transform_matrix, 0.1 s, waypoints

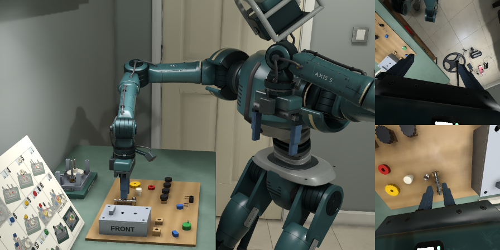R 477 -186 49, 0 -1 -100, 64 77 0, 23. L 307 249 314, 0 0 -100, 0 100 0, 110. Base. Camera 1094 943 671, -58 -76 -30, -80 59 3
right matrix: -0.772 0.635 0.004 0.477 0.635 0.772 -0.006 -0.186 -0.007 -0.002 -1.000 0.049; gripper: 0.023
left matrix: -1.000 0.000 0.000 0.307 0.000 1.000 0.000 0.249 0.000 0.000 -1.000 0.314; gripper: 0.110
base: 0.000 0.000 0.000

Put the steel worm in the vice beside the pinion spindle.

right matrix: -0.768 0.641 0.003 0.477 0.641 0.768 -0.010 -0.185 -0.009 -0.006 -1.000 0.030; gripper: 0.025
left matrix: -1.000 0.000 0.000 0.308 0.000 1.000 0.000 0.248 0.000 0.000 -1.000 0.314
